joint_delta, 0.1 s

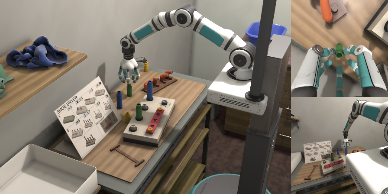R joints 0 58 70 0 53 -77, 725 -2 121, -1 0 -100, 22 97 -1, 47, tips 0 -31 146, 30 -10 146, 19 26 147, -19 26 147, -30 -9 146. Torso joints 788. Base. Camera -364 1903 1370, 39 -75 -53, -89 -46 0

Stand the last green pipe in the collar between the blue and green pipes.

R500505498503493498501t500500500i500500500m500500500r500500500l499500500
